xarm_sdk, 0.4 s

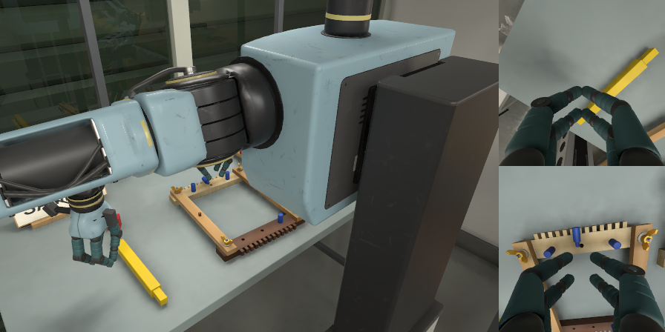R 507 -69 76, 0 0 -100, -22 -98 0, 23, tips 19 -20 131, 19 19 130, -19 19 131, -19 -20 131. L 335 325 107, 0 -1 -100, 64 -77 1, 0, tips 19 6 131, 19 -7 131, -19 -7 130, -19 6 130. Base. Camera -270 458 641, 65 -56 -50, -65 -76 1
right.set_servo_cartesian([507.4, -69.3, 76.4, 180.0, 0.1, -12.4])
right.set_gripper_position(175)
right.move_thumb(18.7, -20.1, 130.7)
right.move_index(18.6, 19.1, 130.4)
right.move_middle(-18.6, 19.5, 130.8)
right.move_ring(-18.6, -19.6, 130.8)
left.set_servo_cartesian([335.0, 324.9, 106.9, 179.6, 0.0, 39.5])
left.set_gripper_position(0)
left.move_thumb(19.0, 6.3, 130.6)
left.move_index(18.6, -6.8, 130.6)
left.move_middle(-18.6, -6.7, 130.4)
left.move_ring(-18.6, 6.4, 130.4)
base.move(0.0, 0.0, 0.0)

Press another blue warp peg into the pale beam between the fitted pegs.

right.set_servo_cartesian([507.6, -69.5, 70.2, 180.0, 0.1, -12.5])
right.set_gripper_position(101)
right.move_thumb(18.7, -14.3, 130.7)
right.move_index(18.6, 13.9, 130.4)
right.move_middle(-18.6, 14.0, 130.8)
right.move_ring(-18.6, -14.1, 130.8)
left.set_servo_cartesian([335.0, 324.8, 106.9, 179.7, 0.0, 39.5])
left.move_thumb(19.0, 4.2, 129.4)
left.move_index(18.6, -3.2, 129.2)
left.move_middle(-18.6, -3.6, 128.9)
left.move_ring(-18.6, 3.3, 129.0)
base.move(0.0, 0.1, 0.0)
